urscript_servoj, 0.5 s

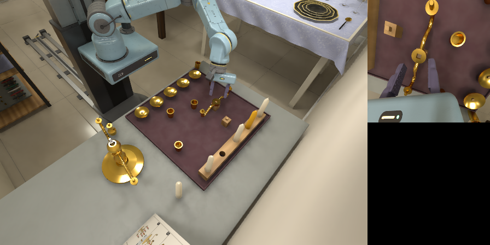R joints -59 74 -78 92 -104 -65 54, 634 115 85, 22 -38 -90, -86 -50 0, 48. Torso joints 481. Camera 942 -390 684, -39 42 -82, 72 70 2
servoj([-1.0215, 1.2922, -1.3567, 1.6028, -1.8101, -1.1391, 0.9403])
rq_move(86)
set_torso([0.481])

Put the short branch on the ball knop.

servoj([-0.9808, 1.3334, -1.3204, 1.5819, -1.7861, -1.0950, 0.9153])
rq_move(117)
